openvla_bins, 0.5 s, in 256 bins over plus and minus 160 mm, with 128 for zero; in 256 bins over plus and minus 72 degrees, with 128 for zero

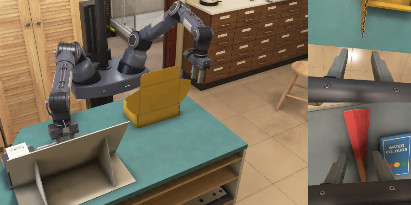R -364 186 1463, -1 84 54, -88 25 -40, 44. L 204 -116 1689, -7 85 53, -52 -48 71, 39. Base. Camera 1884, 2 -84 -54

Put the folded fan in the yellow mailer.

125 142 140 128 128 128 24 128 128 128 128 128 128 91 128 128 128
